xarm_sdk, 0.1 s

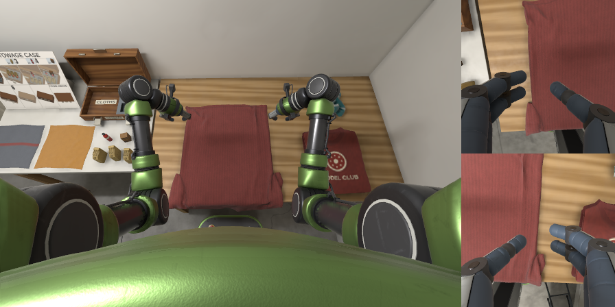R 539 -204 299, 24 0 -97, 17 -98 5, 29, tips 0 -24 146, 12 23 147, -12 23 146. L 537 210 298, 25 0 -97, -17 -99 -4, 30, tips 0 24 145, 12 -23 147, -12 -23 146. Base. Head 0 68. Camera 90 0 1021, 37 0 -93, 0 -100 0
right.set_servo_cartesian([538.8, -204.4, 298.8, 177.2, -13.9, 10.6])
right.set_gripper_position(197)
right.move_thumb(0.0, -23.6, 145.5)
right.move_index(11.5, 22.7, 146.8)
right.move_middle(-11.5, 22.9, 146.4)
left.set_servo_cartesian([536.8, 210.2, 298.5, -177.4, -14.3, -10.2])
left.set_gripper_position(200)
left.move_thumb(0.0, 23.9, 145.2)
left.move_index(11.5, -22.9, 146.5)
left.move_middle(-11.5, -22.9, 146.2)
base.move(0.0, 0.0, 0.0)
head.move(-0.1, 68.0)

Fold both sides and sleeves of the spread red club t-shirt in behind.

right.set_servo_cartesian([538.0, -204.8, 299.2, 177.2, -13.9, 10.7])
right.set_gripper_position(196)
right.move_thumb(0.0, -23.3, 145.4)
right.move_index(11.5, 23.1, 146.9)
right.move_middle(-11.5, 23.1, 146.7)
left.set_servo_cartesian([536.0, 209.9, 298.9, -177.4, -14.3, -10.2])
left.set_gripper_position(202)
left.move_index(11.5, -22.8, 146.4)
left.move_middle(-11.5, -23.0, 146.1)
base.move(7.1, 1.0, 0.0)
head.move(-0.1, 67.9)
